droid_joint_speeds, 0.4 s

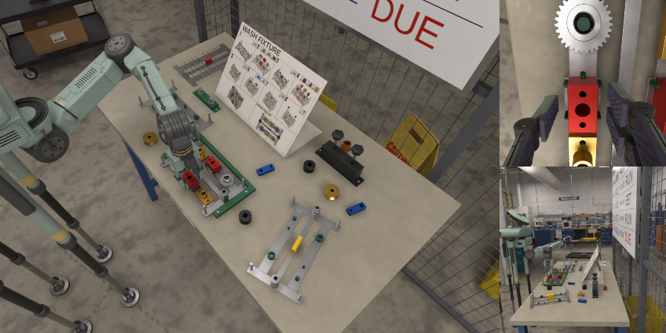R joints -16 106 84 118 -107 -88 -12, 524 -298 41, 0 0 -100, 100 0 0, 50. Torso joints 610. Base. Camera 278 -898 958, 37 45 -81, 76 -64 0

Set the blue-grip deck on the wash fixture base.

[-0.04, 0.06, -0.09, -0.02, -0.09, -0.05, 0.04, 0.57, -0.002, 0.000, 0.000, 0.000]
